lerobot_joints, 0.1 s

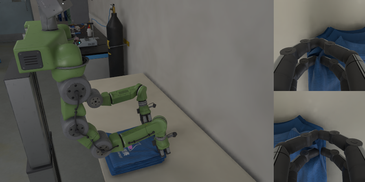R joints -4 -6 28 78 158 102 -115, 524 -120 85, 24 19 -95, 0 -98 -20, 0, tips 18 -6 143, 18 4 142, -18 8 144, -18 -8 143. L joints 3 -1 35 60 164 110 -127, 535 143 86, 10 -32 -94, 0 -95 32, 0, tips 18 3 146, 18 -6 147, -18 -9 146, -18 8 145. Torso joints 834. Base. Camera 50 -985 982, 30 84 -46, 94 -34 0
{"right_j1.pos": -4.4, "right_j2.pos": -6.5, "right_j3.pos": 28.1, "right_j4.pos": 77.9, "right_j5.pos": 158.3, "right_j6.pos": 102.1, "right_j7.pos": -115.5, "right_grip.pos": 0, "right_thumb_x.pos": 18.4, "right_thumb_y.pos": -5.7, "right_thumb_z.pos": 143.2, "right_index_x.pos": 18.4, "right_index_y.pos": 3.7, "right_index_z.pos": 141.7, "right_middle_x.pos": -18.4, "right_middle_y.pos": 7.9, "right_middle_z.pos": 143.8, "right_ring_x.pos": -18.4, "right_ring_y.pos": -7.8, "right_ring_z.pos": 143.3, "left_j1.pos": 3.4, "left_j2.pos": -0.7, "left_j3.pos": 35.2, "left_j4.pos": 60.4, "left_j5.pos": 163.5, "left_j6.pos": 109.8, "left_j7.pos": -127.1, "left_grip.pos": 0, "left_thumb_x.pos": 18.1, "left_thumb_y.pos": 3.3, "left_thumb_z.pos": 146.3, "left_index_x.pos": 18.4, "left_index_y.pos": -5.7, "left_index_z.pos": 147.5, "left_middle_x.pos": -18.4, "left_middle_y.pos": -9.2, "left_middle_z.pos": 145.7, "left_ring_x.pos": -18.4, "left_ring_y.pos": 7.8, "left_ring_z.pos": 145.1, "t1.pos": 833.7, "forward.pos": 0.0, "left.pos": 0.0, "turn_left.pos": 0.0}

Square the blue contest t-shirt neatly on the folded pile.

{"right_j1.pos": -5.8, "right_j2.pos": -6.4, "right_j3.pos": 28.5, "right_j4.pos": 77.7, "right_j5.pos": 154.7, "right_j6.pos": 102.5, "right_j7.pos": -114.7, "right_grip.pos": 0, "right_thumb_x.pos": 18.4, "right_thumb_y.pos": 6.8, "right_thumb_z.pos": 137.2, "right_index_x.pos": 18.4, "right_index_y.pos": -13.3, "right_index_z.pos": 133.1, "right_middle_x.pos": -18.4, "right_middle_y.pos": -14.6, "right_middle_z.pos": 132.3, "right_ring_x.pos": -18.4, "right_ring_y.pos": 13.7, "right_ring_z.pos": 132.8, "left_j1.pos": 0.4, "left_j2.pos": -1.5, "left_j3.pos": 36.4, "left_j4.pos": 61.2, "left_j5.pos": 157.1, "left_j6.pos": 109.7, "left_j7.pos": -124.6, "left_grip.pos": 0, "left_thumb_x.pos": 18.1, "left_thumb_y.pos": 4.3, "left_thumb_z.pos": 143.8, "left_index_x.pos": 18.4, "left_index_y.pos": -1.7, "left_index_z.pos": 142.0, "left_middle_x.pos": -18.4, "left_middle_y.pos": -3.2, "left_middle_z.pos": 142.2, "left_ring_x.pos": -18.4, "left_ring_y.pos": 3.3, "left_ring_z.pos": 142.6, "t1.pos": 833.6, "forward.pos": 0.2, "left.pos": 0.0, "turn_left.pos": 0.0}
